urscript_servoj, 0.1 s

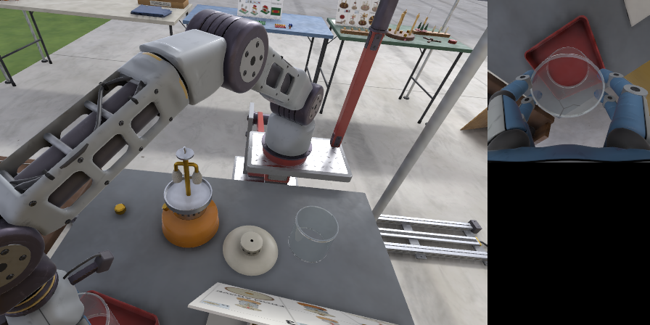R joints 31 52 57 0 71 -80, 924 -378 133, -1 0 -100, 66 75 0, 92, tips 19 -56 147, 18 52 147, -18 51 146, -18 -55 147. Torso joints 346. Base. Camera 1047 -144 623, -75 0 -66, -6 99 8
servoj([0.5471, 0.9146, 0.9994, 0.0006, 1.2341, -1.4005])
rq_move(69)
set_thumb([0.019, -0.056, 0.147])
set_index([0.018, 0.052, 0.147])
set_middle([-0.018, 0.051, 0.146])
set_ring([-0.018, -0.055, 0.147])
set_torso([0.346])
set_base([0.000, 0.000, 0.0000])

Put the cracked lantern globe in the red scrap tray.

servoj([0.5471, 0.9147, 1.0024, 0.0005, 1.2299, -1.4005])
rq_move(100)
set_thumb([0.019, -0.044, 0.148])
set_index([0.018, 0.031, 0.146])
set_middle([-0.018, 0.030, 0.145])
set_ring([-0.018, -0.030, 0.146])
set_base([0.000, 0.000, -0.0001])
